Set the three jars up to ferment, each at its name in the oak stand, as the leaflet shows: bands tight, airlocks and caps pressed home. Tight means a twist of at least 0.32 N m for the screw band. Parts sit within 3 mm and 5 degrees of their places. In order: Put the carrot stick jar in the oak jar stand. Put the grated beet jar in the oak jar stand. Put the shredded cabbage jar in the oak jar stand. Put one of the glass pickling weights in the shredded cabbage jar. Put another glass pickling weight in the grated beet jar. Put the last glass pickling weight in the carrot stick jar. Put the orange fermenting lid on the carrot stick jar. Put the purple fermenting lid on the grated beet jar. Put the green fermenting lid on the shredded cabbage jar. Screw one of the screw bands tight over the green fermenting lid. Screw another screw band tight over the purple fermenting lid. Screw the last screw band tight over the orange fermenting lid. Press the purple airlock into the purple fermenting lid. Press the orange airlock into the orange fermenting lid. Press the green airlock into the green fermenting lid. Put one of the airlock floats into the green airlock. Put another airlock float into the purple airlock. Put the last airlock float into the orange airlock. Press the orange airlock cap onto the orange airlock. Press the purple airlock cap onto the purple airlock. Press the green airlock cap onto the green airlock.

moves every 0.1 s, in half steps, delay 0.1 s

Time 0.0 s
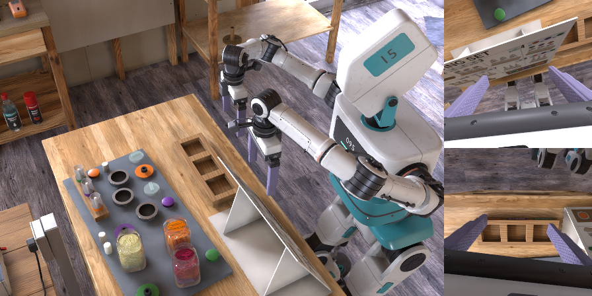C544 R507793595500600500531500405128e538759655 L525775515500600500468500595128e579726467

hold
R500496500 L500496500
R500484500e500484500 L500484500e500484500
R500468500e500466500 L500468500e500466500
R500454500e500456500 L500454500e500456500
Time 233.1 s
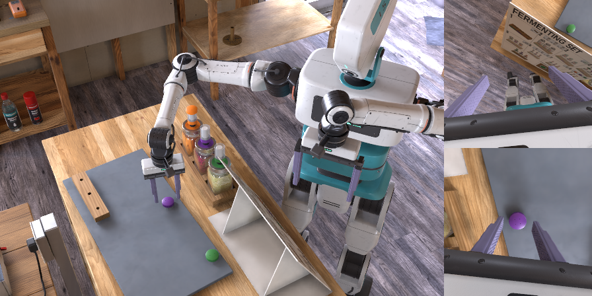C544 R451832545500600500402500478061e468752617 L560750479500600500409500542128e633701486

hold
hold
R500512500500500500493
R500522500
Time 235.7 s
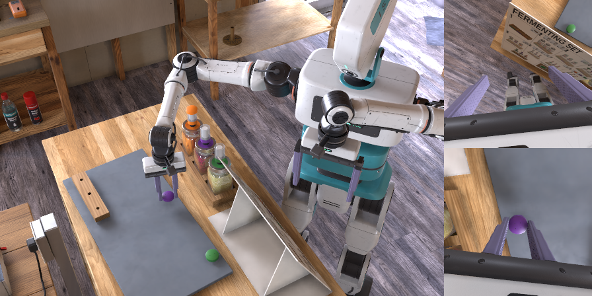C544 R452829546499600500402499478039e468752618 L560750479500600500409500542128e633701486

R536426542
R539420548
R539418548
R539416548e523486545
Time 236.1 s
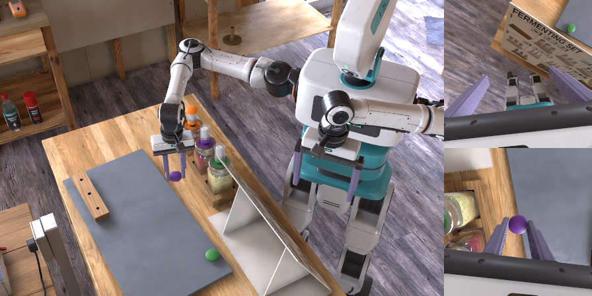C544 R459813555499600499402499478039e472745628 L560750479500600500409500542128e633701486

R539416548
R539418548
R539420550
R541426549
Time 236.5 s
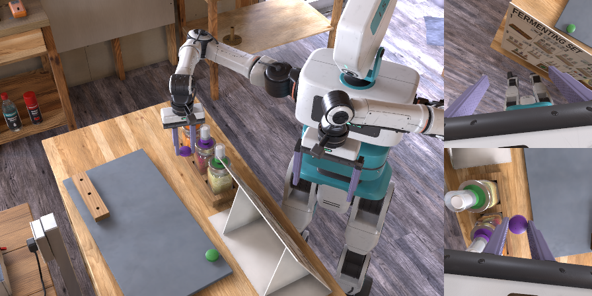C544 R468795566499600499402499478039e478742638 L560750479500600500409500542128e633701486

R541436551
R545462557e545472547
R550486561e570452564
R545498553e571454556
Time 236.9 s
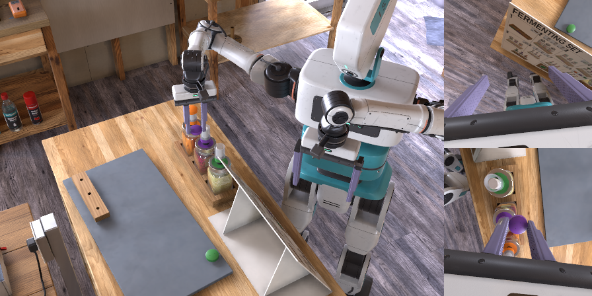C544 R477784577499600500402499478039e486739647 L560750479500600500409500542128e633701486

R532500536e552476539
R515502519
R504502506
hold
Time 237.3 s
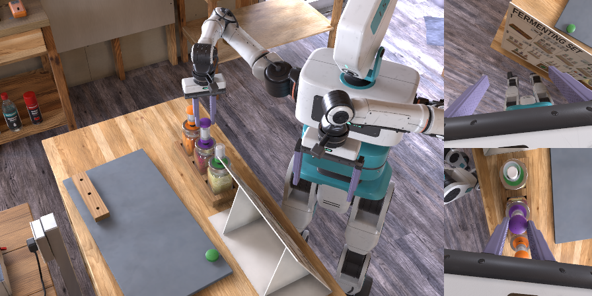C544 R483784584499600500402499478039e497733656 L560750479500600500409500542128e633700486

hold
R500506500
R498514502
R498522502
